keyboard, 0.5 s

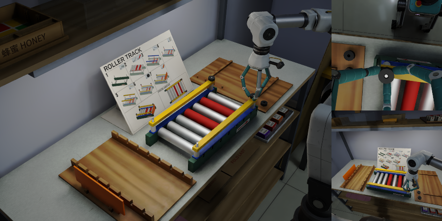R 351 878 1239, 0 100 0, -89 0 -45, 24, tips 0 -19 198, 15 10 199, -15 10 199. Base. Camera 1815, -1 61 79, 100 1 0

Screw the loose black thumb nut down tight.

> d1 s1 q48 z7 thumb 0 -8 0 index 8 3 1 middle -7 5 0
